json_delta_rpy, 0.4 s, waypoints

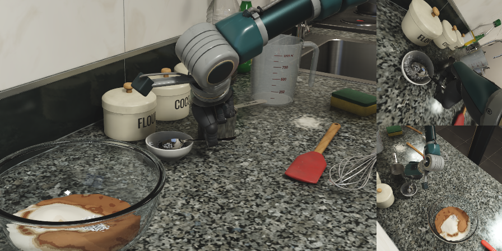R 520 -510 25, -24 -1 -97, -11 -99 4, 0, tips 18 37 106, 19 53 107, 7 44 66, -10 41 59, -22 41 53. Camera 747 263 391, -21 -90 -38, -98 22 2

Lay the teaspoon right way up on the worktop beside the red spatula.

{"arm": {"position": {"x": 1.9, "y": 1.3, "z": 15.6}, "rotation": {"roll": 6.3, "pitch": -19.9, "yaw": 1.2}, "thumb": {"thumb_x": -0.4, "thumb_y": 5.3, "thumb_z": -2.4}, "index": {"index_x": 0.6, "index_y": -4.7, "index_z": -2.1}, "middle": {"middle_x": 0.0, "middle_y": 0.1, "middle_z": 0.1}, "ring": {"ring_x": -0.3, "ring_y": 0.3, "ring_z": -0.1}, "little": {"little_x": 0.9, "little_y": -0.8, "little_z": 0.1}}}
